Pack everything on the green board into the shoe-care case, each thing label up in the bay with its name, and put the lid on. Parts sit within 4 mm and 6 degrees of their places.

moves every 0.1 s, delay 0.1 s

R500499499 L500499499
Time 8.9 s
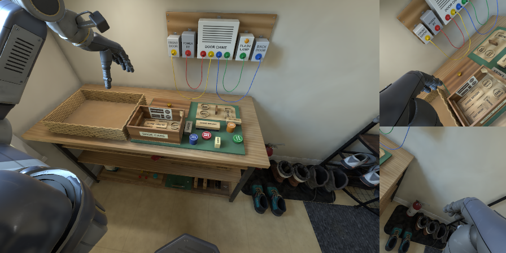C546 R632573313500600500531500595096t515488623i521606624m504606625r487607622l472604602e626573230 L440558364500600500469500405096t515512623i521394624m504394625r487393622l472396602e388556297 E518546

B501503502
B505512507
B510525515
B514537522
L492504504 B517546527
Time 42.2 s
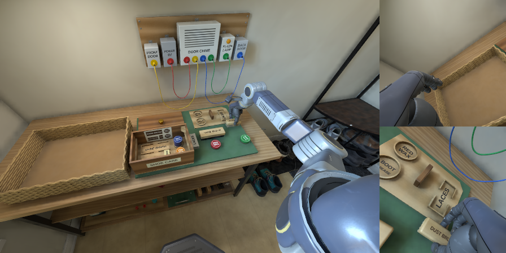C546 R559639395505597476479524595015t515525624i515567625m507543569r490540561l479539555e591587310 L374558306500600500529500404096t515512623i521394624m504394625r487393622l472396602e370556221 E483546

R488453492m500500497r500501497l500500498
R475457485e502483505
R464469478m500500497l500501498e500487505
R457481474m500501498r499501498e496493506
R453488473500500500500e492498507
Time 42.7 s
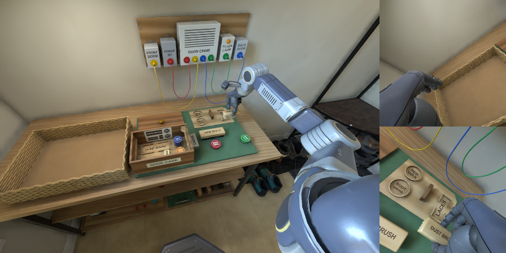C546 R549618389505597477479524595015t515526624i515567625m507543565r490541558l479540553e593578311 L374558306500600500529500404096t515512623i521394624m504394625r487393622l472396602e370555221 E483546

R452493473e489500509
R453495472t500511497m500501499r500502499l500501499e486500511
R453495472e483499513
R452494472e479498515
R452494472e478497515
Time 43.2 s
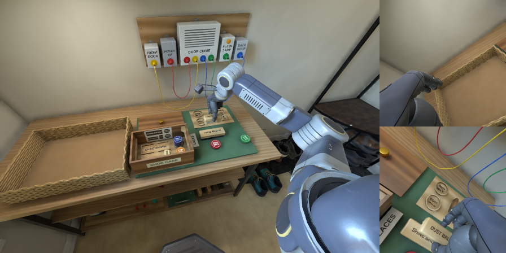C546 R522614374505597477479524595015t515526624i515567625m507545563r490543556l478541551e587578316 L374558307500600500529500404096t515512623i521394624m504394625r487393622l472396602e370555221 E483546

R453495472501500500500e474496516
R453495472e471496516
R453495472e466496516
R453495472e463495515
R453495472e460494514
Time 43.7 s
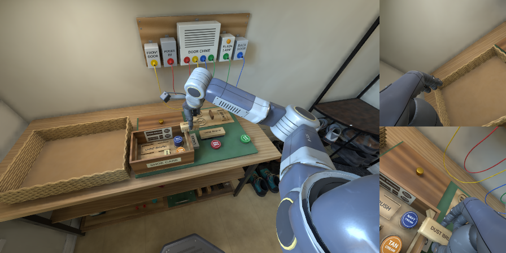C546 R496611359505597478479523595015t515526624i515567625m507545563r490543556l478541551e572576325 L374558306500600500529500404096t515512623i521394624m504394625r487393622l472396602e370556221 E483546

R453495473e456493512
R453495473e455493509
R453499473e453497505
R455506473e454501501
R462521476e463507498
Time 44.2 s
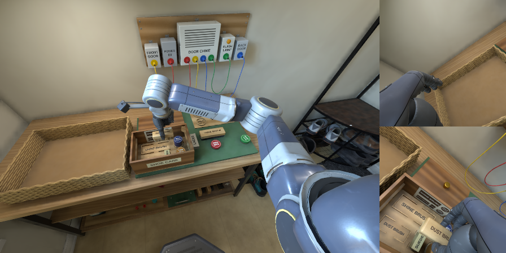C546 R469610344506597478479523595015t515526624i515567625m507545563r490543556l478541551e548572331 L374558306500600500529500404096t515512623i521394624m504394625r487393622l472396602e370555221 E483546

R471534482e475513496
R484541490
R496541497501500501500
R501534499
R502524499
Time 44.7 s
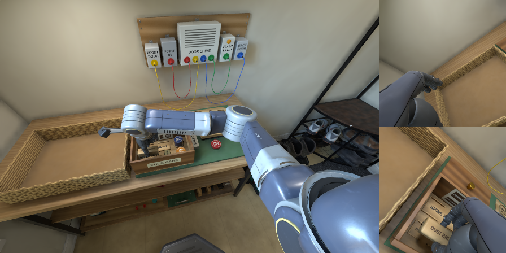C546 R455628336506597478479523595015t515526624i515567625m507545563r490543556l478541551e537580329 L374559307500600500529500404096t515512623i521394624m504394625r487393622l472396602e370555221 E483546

R502512500
hold
R501499500
hold
R501499499
R501502499
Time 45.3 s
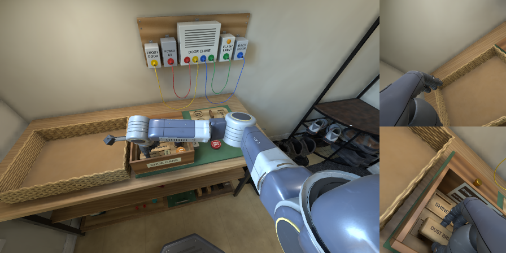C546 R455634336505598478479522595015t515526624i515567625m507545563r490543556l478541551e537584327 L374559306500600500529500404096t515512623i521394624m504394625r487393622l472396602e370555221 E483546

R501505499
R501506499501501500500
R501507499
R501507499500500500500e499500500
R501506500
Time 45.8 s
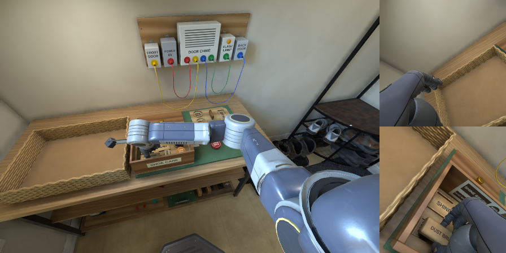C546 R455638336505598479480522596015t515526624i515567625m507545563r490543556l478541551e537586327 L374559307500600500529500404096t515512623i521394624m504394625r487393622l472396602e370555221 E483546

R502503500
hold
R501500499
hold
Rt501508498i502492498
Rt500503500i500497500
R501499499t500499500i500501500
Rt500498500i500502500
R501497499t500497500i500503500
R501489499
